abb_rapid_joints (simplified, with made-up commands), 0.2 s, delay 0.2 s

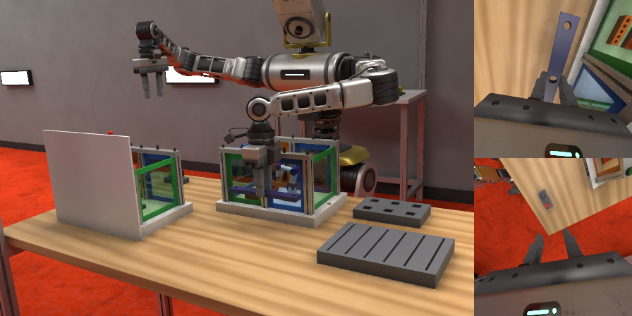R joints 116 74 -89 99 -78 115 -58, 380 -400 315, 0 0 -100, 100 -9 0, 39. L joints 87 39 -94 89 -92 84 -29, 493 184 104, 1 0 -100, -98 -18 -1, 25. Torso joints 421. Base. Camera 1346 961 477, -68 -69 -24, -70 71 -7
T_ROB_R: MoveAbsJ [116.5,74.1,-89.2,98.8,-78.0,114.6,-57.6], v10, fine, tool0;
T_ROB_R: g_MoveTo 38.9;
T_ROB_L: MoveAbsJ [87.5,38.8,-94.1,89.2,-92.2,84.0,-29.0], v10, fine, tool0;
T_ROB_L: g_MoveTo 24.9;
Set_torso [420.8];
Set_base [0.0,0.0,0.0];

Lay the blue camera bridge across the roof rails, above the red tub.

T_ROB_R: MoveAbsJ [116.2,74.0,-88.7,98.8,-78.0,114.8,-57.6], v10, fine, tool0;
T_ROB_L: MoveAbsJ [96.2,38.7,-91.3,92.1,-85.3,92.3,-18.6], v200, fine, tool0;
T_ROB_L: g_MoveTo 0.0;
